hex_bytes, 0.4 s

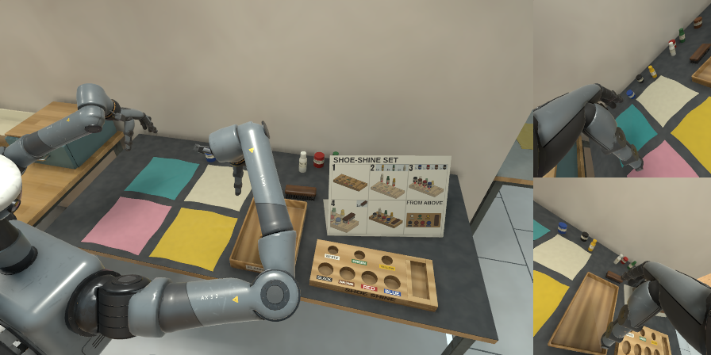R -75 635 726, 0 100 0, 43 0 90, 96, tips 17 -13 122, 29 106 123, 6 107 125, -18 107 121. L -450 631 944, 0 100 0, -43 0 -90, 96, tips 17 13 122, 29 -106 123, 6 -107 125, -18 -107 121. Base. Camera 994, -2 66 75, 100 3 0

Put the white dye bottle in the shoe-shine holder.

7EF7FA8018008008000008008008008008008008008008008008008008137FA7FE800800800000800800800800800800800800800800800800800800594
